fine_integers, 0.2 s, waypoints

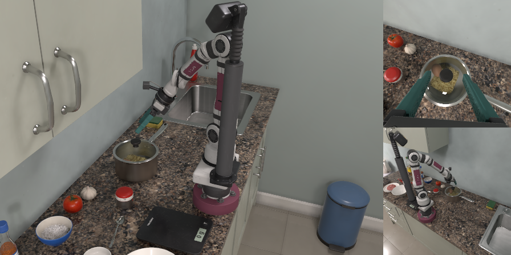R 330 -69 212, 57 15 -81, 25 -97 0, 66. Camera -249 1157 949, 26 -84 -48, -95 -32 4
33040,-6887,21182,-28884,-3727,-9396,6604

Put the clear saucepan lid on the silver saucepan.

done
